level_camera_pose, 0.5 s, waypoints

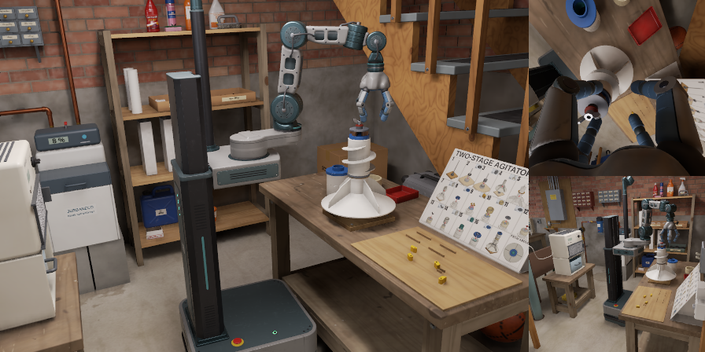R 389 326 1655, 0 100 0, 59 0 -81, 70, tips 0 -44 157, 44 0 158, 0 44 158, -54 0 158. Base. Camera 712, -1 31 95, 100 5 0
R597582664500600500559500419070t500500500i500500500m500500500r500500500 B500500500

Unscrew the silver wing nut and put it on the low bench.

R589582665500600500541500409070m500501500r511500499
